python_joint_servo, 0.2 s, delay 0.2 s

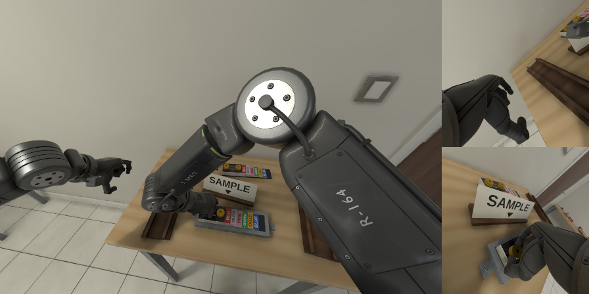R joints 120 -20 -127 98 -66 81 -10, 377 45 40, 0 0 -100, 31 -95 0, 11, tips 15 22 91, 14 55 92, 6 38 53, -8 36 47, -18 35 43. L joints 119 87 -114 134 70 -63 42, 430 297 134, 1 0 -100, -99 17 -1, 33, tips 13 -8 91, 13 -70 93, 6 -37 62, -9 -34 56, -18 -32 49. Torso joints 677. Base. Camera 139 0 507, 77 -2 -64, -2 -100 0
right.servo_j([2.098, -0.344, -2.212, 1.703, -1.149, 1.416, -0.183])
right.gripper.move(0.011)
right.move_thumb(0.015, 0.022, 0.091)
right.move_index(0.014, 0.055, 0.092)
right.move_middle(0.006, 0.038, 0.053)
right.move_ring(-0.008, 0.036, 0.047)
right.move_little(-0.018, 0.035, 0.043)
left.servo_j([2.076, 1.524, -1.992, 2.340, 1.222, -1.103, 0.734])
left.gripper.move(0.033)
left.move_thumb(0.013, -0.008, 0.091)
left.move_index(0.013, -0.070, 0.093)
left.move_middle(0.006, -0.037, 0.062)
left.move_ring(-0.009, -0.034, 0.056)
left.move_little(-0.018, -0.032, 0.049)
torso.move(0.677)
base.move(0.000, 0.000, 0.000)

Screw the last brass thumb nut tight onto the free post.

right.servo_j([2.115, -0.289, -2.175, 1.877, -1.425, 1.355, -0.340])
right.gripper.move(0.014)
right.move_thumb(0.015, 0.020, 0.091)
right.move_index(0.014, 0.056, 0.092)
right.move_ring(-0.009, 0.036, 0.048)
left.servo_j([2.077, 1.522, -1.990, 2.339, 1.225, -1.106, 0.734])
left.move_ring(-0.009, -0.033, 0.056)
left.move_little(-0.017, -0.032, 0.049)
torso.move(0.676)
